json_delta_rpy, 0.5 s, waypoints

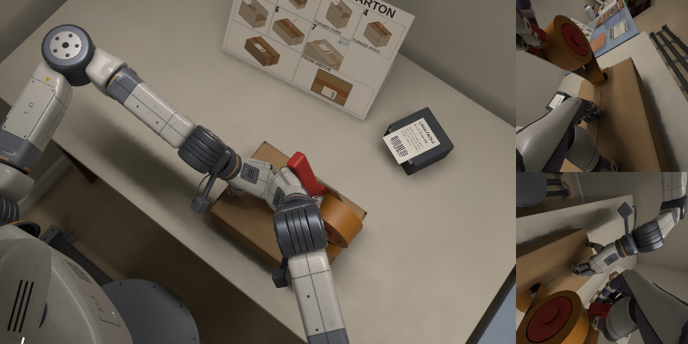R 546 -129 303, 67 -11 -73, -23 91 -35, 16, tips 14 25 124, 21 56 125, 4 57 125, -12 57 123, -29 57 110. L 501 -31 128, 1 -1 -100, -60 80 -1, 85, tips 15 3 124, 21 -97 125, 4 -98 125, -13 -98 121, -28 -98 105. Base. Camera 273 -303 1317, 22 25 -94, 76 -65 0

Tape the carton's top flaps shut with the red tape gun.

{"right": {"position": {"x": -4.0, "y": 13.9, "z": -6.0}, "rotation": {"roll": 0.8, "pitch": 0.7, "yaw": -0.1}, "grip": 0.02, "thumb": {"thumb_x": 8.6, "thumb_y": 35.5, "thumb_z": -12.9}, "index": {"index_x": -0.6, "index_y": -14.1, "index_z": -5.4}, "middle": {"middle_x": 0.2, "middle_y": -5.1, "middle_z": -2.5}, "ring": {"ring_x": 0.2, "ring_y": -8.9, "ring_z": -3.9}, "little": {"little_x": 4.3, "little_y": -5.0, "little_z": -1.9}}, "left": {"position": {"x": -27.1, "y": -16.4, "z": 20.0}, "rotation": {"roll": -11.1, "pitch": -2.3, "yaw": 18.2}, "thumb": {"thumb_x": 0.1, "thumb_y": 0.8, "thumb_z": 0.1}, "index": {"index_x": 0.0, "index_y": -0.3, "index_z": 0.9}, "middle": {"middle_x": 0.0, "middle_y": 0.4, "middle_z": 0.4}, "ring": {"ring_x": 0.0, "ring_y": 0.2, "ring_z": 0.0}, "little": {"little_x": 0.0, "little_y": 0.0, "little_z": 0.5}}, "base": {"forward": 0.0, "left": -0.1, "turn_left": 0.0}}
